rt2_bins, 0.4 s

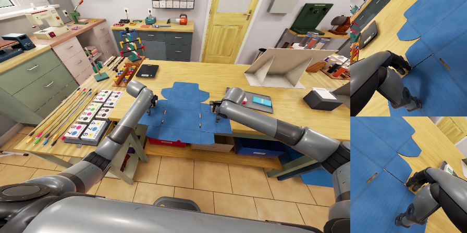R 611 -188 22, -14 -1 -99, 99 -1 -14, 73, tips 17 2 124, 28 92 125, 6 91 124, -17 92 121. L 620 220 22, -14 0 -99, -99 -1 14, 73, tips 16 -2 124, 28 -91 125, 6 -91 125, -17 -91 121. Base. Head 7 50. Camera 125 8 562, 64 7 -77, 11 -99 0

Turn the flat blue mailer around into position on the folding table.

0 132 123 128 128 128 129 62 128 128 128 128 128 128 128 128 128 128 128 128 124 124 128 128 127 130 60 128 128 128 128 128 128 128 128 128 128 128 128 128 128 128 128 128
